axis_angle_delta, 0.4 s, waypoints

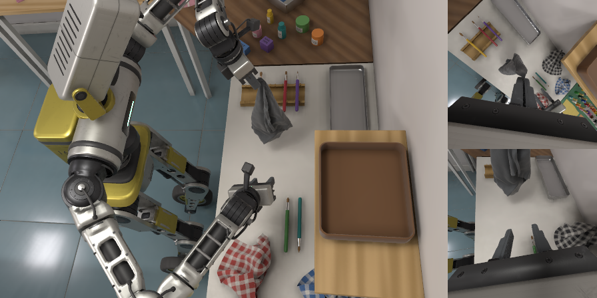R 432 -79 179, 20 66 -72, 97 -1 26, 39. L 417 109 386, 34 0 -94, 51 -84 19, 2. Base. Camera 549 -502 1222, -20 44 -88, 98 10 -17

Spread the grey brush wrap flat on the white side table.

right position: 0.0 0.0 0.0; rotation: -0.80 0.60 -0.02 1.0
left position: 0.0 0.0 0.1; rotation: -0.44 -0.10 0.89 1.9; gripper: 0.4
base: 0.0 0.0 0.0
